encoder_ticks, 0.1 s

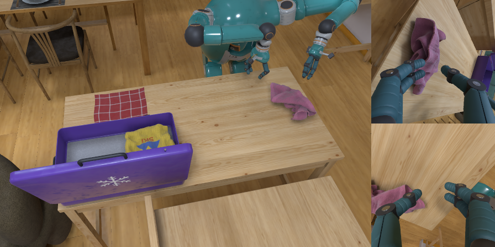R joints 138 55 -80 112 -67 90 52, 420 -47 156, -1 -1 -100, -83 -56 1, 42, tips 0 -30 145, 12 29 147, -12 29 147. L joints 113 107 -72 138 -89 46 7, 476 194 148, 50 -44 -74, 34 -69 64, 29, tips 0 23 145, 12 -23 146, -12 -23 146. Torso joints 333. Base. Camera 1362 -614 1097, -60 14 -79, 22 98 1
3618,2679,1142,3321,1290,3069,2641,42,0,-30,145,12,29,147,-12,29,147,3339,3261,1232,3620,1037,2569,2125,29,0,23,145,12,-23,146,-12,-23,146,333,0,0,2048

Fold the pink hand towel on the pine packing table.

3623,2662,1132,3325,1288,3055,2612,42,0,-30,145,12,29,147,-12,29,147,3300,3297,1205,3616,1073,2460,1965,29,0,24,145,12,-23,147,-12,-23,147,333,0,0,2048
